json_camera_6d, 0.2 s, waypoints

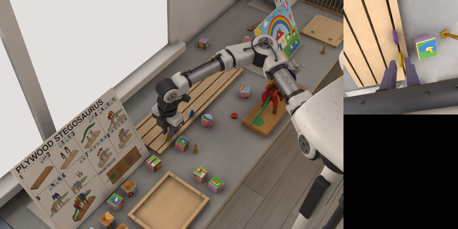R -13 68 1500, 1 66 75, 79 46 -41, 18. Base. Camera 1232, -1 -66 -75
{"arm": {"position": [-0.013, 0.068, 1.500], "rotation": [0.615, -0.596, 0.516, 0.788, 0.460, -0.408], "gripper": 0.018}, "base": [0.000, 0.000, 0.000]}

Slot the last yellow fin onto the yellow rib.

{"arm": {"position": [-0.013, 0.067, 1.499], "rotation": [0.620, -0.594, 0.513, 0.785, 0.466, -0.409], "gripper": 0.000}, "base": [0.000, 0.000, 0.000]}
